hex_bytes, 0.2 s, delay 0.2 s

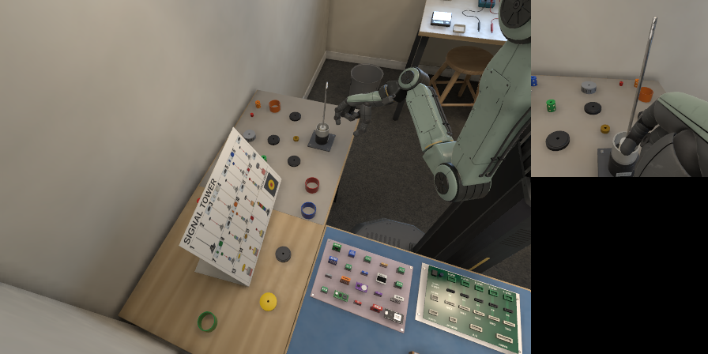R 223 812 760, -33 89 -30, -68 -1 73, 39, tips 20 16 143, 20 96 143, 8 52 89, -13 48 80. Base. Camera 960, -8 82 57, 100 9 0

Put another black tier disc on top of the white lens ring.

9719009328257FC7B8A6F7F98497967FF7D67C880080080080080680F800800800
